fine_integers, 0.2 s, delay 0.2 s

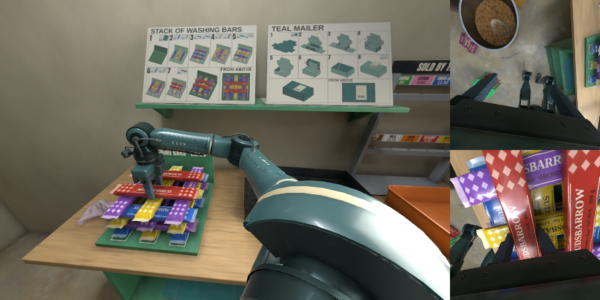R 516 -271 146, 1 0 -100, 50 -86 0, 47. L 423 228 361, 0 0 -100, 0 -100 0, 110. Base. Head -55 26. Camera 82 -75 503, 52 -74 -44, -82 -57 0
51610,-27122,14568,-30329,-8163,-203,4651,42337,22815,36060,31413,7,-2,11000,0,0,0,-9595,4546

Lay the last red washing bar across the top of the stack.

51580,-27111,14130,-30349,-8109,-199,5917,42310,22831,36072,31414,6,5,11000,1,2,0,-9590,4546
